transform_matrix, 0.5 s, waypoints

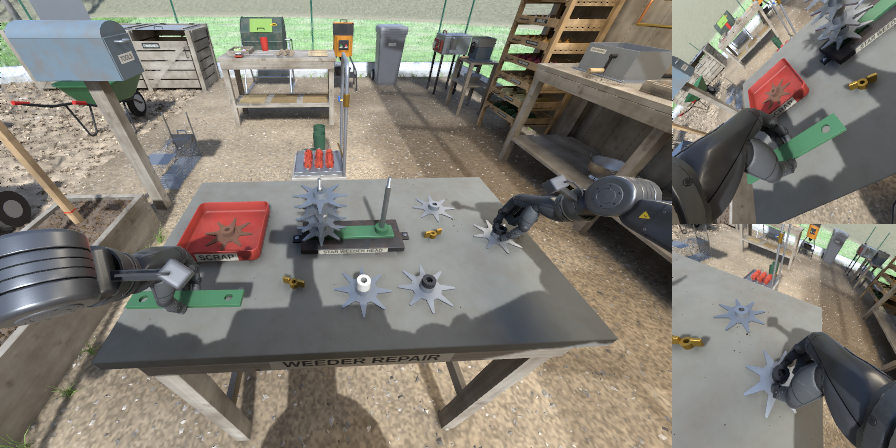R 596 -432 19, 3 34 -94, 100 -9 0, 14, tips 15 25 124, 16 65 125, 6 44 72, -10 40 64, -21 39 58. L 412 238 63, 0 0 -100, -100 0 0, 25, tips 15 -26 125, 24 -66 126, 6 -66 125, -10 -43 56, -22 -42 51. Base. Head -3 34. Camera 151 -5 452, 75 -4 -67, -5 -100 1
right matrix: 0.082 0.996 0.028 0.596 0.936 -0.087 0.340 -0.432 0.341 -0.002 -0.940 0.019; gripper: 0.014; thumb: 0.015 0.025 0.124; index: 0.016 0.065 0.125; middle: 0.006 0.044 0.072; ring: -0.010 0.040 0.064; little: -0.021 0.039 0.058
left matrix: -0.001 -1.000 0.000 0.412 -1.000 0.001 0.003 0.238 -0.003 0.000 -1.000 0.063; gripper: 0.025; thumb: 0.015 -0.026 0.125; index: 0.024 -0.066 0.126; middle: 0.006 -0.066 0.125; ring: -0.010 -0.043 0.056; little: -0.022 -0.042 0.051
base: 0.000 0.000 0.000
head: -0.047 0.590

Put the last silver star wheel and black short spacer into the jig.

right matrix: 0.082 0.996 0.028 0.596 0.936 -0.087 0.340 -0.431 0.341 -0.002 -0.940 0.047; gripper: 0.000; thumb: 0.016 0.037 0.121; index: 0.016 0.053 0.122; middle: 0.006 0.044 0.067; ring: -0.010 0.040 0.059; little: -0.021 0.040 0.054
left matrix: -0.001 -1.000 -0.004 0.412 -1.000 0.001 -0.002 0.239 0.002 0.004 -1.000 0.063; gripper: 0.010; thumb: 0.019 -0.046 0.119; index: 0.022 -0.054 0.122; middle: 0.006 -0.059 0.123; little: -0.021 -0.042 0.051
base: 0.000 -0.001 0.000
head: -0.049 0.589
